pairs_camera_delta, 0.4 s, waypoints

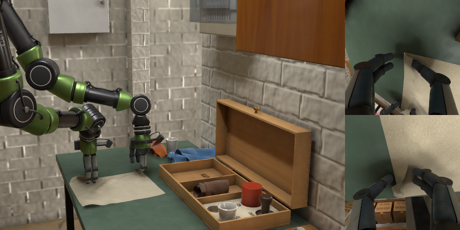R -292 214 1588, 0 97 23, 36 21 -91, 41, tips 0 -30 146, 12 29 147, -12 29 147. L -129 183 1673, -18 77 61, 35 63 -70, 37, tips 0 27 146, 12 -26 147, -12 -27 146. Base. Camera 586, 0 -97 -23

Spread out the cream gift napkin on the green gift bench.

R: position x=+0 y=+0 z=+0 grip=-15 thumb thumb_x=+0 thumb_y=+8 thumb_z=+0 index index_x=+0 index_y=-8 index_z=+0 middle middle_x=+0 middle_y=-8 middle_z=+0 | L: position x=+0 y=+3 z=+2 rotation rx=-5.7 ry=+0.6 rz=-2.4 grip=-15 thumb thumb_x=+0 thumb_y=-8 thumb_z=+0 index index_x=+0 index_y=+8 index_z=+0 middle middle_x=+0 middle_y=+7 middle_z=+0 | base forward=+0 left=+0 turn_left=+0.0
